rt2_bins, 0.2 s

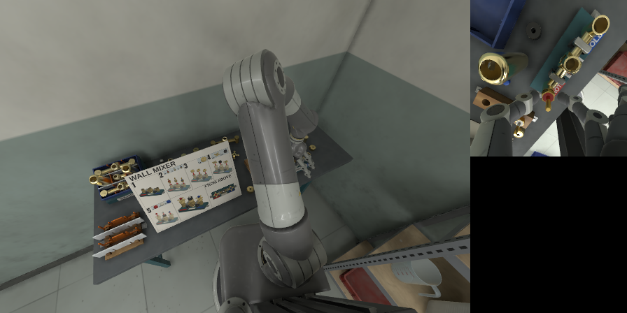R 473 -177 97, -1 -1 -100, -65 -76 1, 34, tips 0 -30 176, 30 124 157, 0 27 178, -30 124 157. Camera 13 147 819, 59 -8 -80, -13 -99 0

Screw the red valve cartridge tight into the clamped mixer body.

0 128 129 126 130 126 128 213 128 132 128 128 128 128 128 125 128 128 128 128
